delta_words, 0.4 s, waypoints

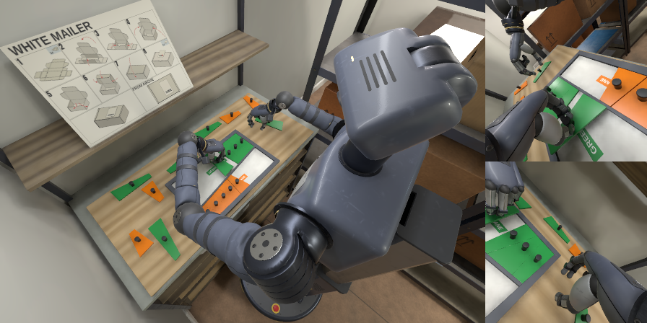R 82 792 753, 0 100 0, -88 0 47, 36, tips 15 21 124, 24 72 125, 6 73 125, -10 40 66, -21 39 60. L -105 829 571, 0 100 0, -83 0 -56, 7, tips 15 -35 124, 23 -57 125, 6 -56 125, -10 -42 56, -22 -41 51. Base. Camera 889, 1 83 56, 100 -1 0

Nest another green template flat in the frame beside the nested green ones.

R right 0 open 1t500500500i500500500m500500500r500500500l500500500 L left 1 down 4 away 2 tipnear 1 cw 2 tipright 2 close 7t500487496i499505498m500507497r500500500l500500500
